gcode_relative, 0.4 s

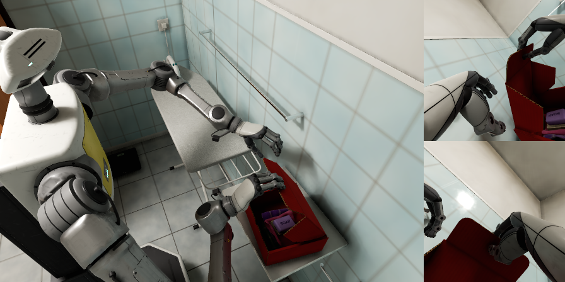R 607 -222 316, 97 -14 -20, 20 -3 98, 0, tips 18 46 131, 25 61 134, 6 61 134, -11 62 132. L 679 -61 259, 38 -51 -77, -46 61 -64, 64, tips 12 -11 134, 25 -91 136, 7 -91 135, -11 -92 131. Base. Camera 262 -620 999, 24 67 -70, 92 -39 -6

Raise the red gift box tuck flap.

T1 G91 G1 X10.4 Y-1.7 Z7.5 A-0.2 B-0.4 C-0.6 S0.0
